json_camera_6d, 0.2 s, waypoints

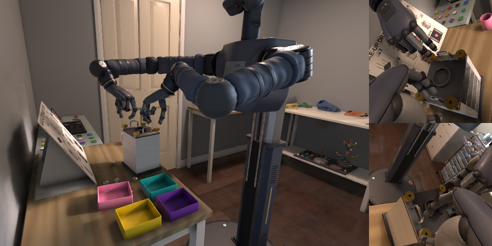R -256 -33 889, -3 96 26, 98 8 -18, 30, tips 15 24 124, 24 69 125, 6 69 125, -9 40 66, -21 39 60. L -121 -10 822, -4 97 26, 98 9 -18, 30, tips 15 -24 124, 24 -70 125, 6 -70 125, -10 -40 66, -21 -39 59. Base. Camera 437, 3 -96 -26
{"right": {"position": [-0.256, -0.033, 0.889], "rotation": [0.196, -0.252, 0.948, 0.980, 0.077, -0.182], "gripper": 0.030, "thumb": [0.015, 0.024, 0.124], "index": [0.024, 0.069, 0.125], "middle": [0.006, 0.069, 0.125], "ring": [-0.009, 0.040, 0.066], "little": [-0.021, 0.039, 0.060]}, "left": {"position": [-0.121, -0.010, 0.822], "rotation": [0.191, -0.244, 0.951, 0.981, 0.085, -0.175], "gripper": 0.030, "thumb": [0.015, -0.024, 0.124], "index": [0.024, -0.070, 0.125], "middle": [0.006, -0.070, 0.125], "ring": [-0.010, -0.040, 0.066], "little": [-0.021, -0.039, 0.059]}, "base": [0.000, 0.000, 0.000]}

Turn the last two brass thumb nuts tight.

{"right": {"position": [-0.260, -0.028, 0.872], "rotation": [0.255, -0.240, 0.937, 0.966, 0.097, -0.238], "gripper": 0.030, "thumb": [0.015, 0.025, 0.124], "index": [0.024, 0.070, 0.125], "middle": [0.006, 0.069, 0.125], "ring": [-0.009, 0.040, 0.066], "little": [-0.021, 0.039, 0.059]}, "left": {"position": [-0.118, -0.015, 0.840], "rotation": [0.259, -0.245, 0.934, 0.965, 0.097, -0.242], "gripper": 0.031, "thumb": [0.015, -0.025, 0.124], "index": [0.024, -0.070, 0.125], "middle": [0.006, -0.070, 0.125], "ring": [-0.010, -0.040, 0.065], "little": [-0.021, -0.039, 0.059]}, "base": [0.000, 0.000, 0.000]}
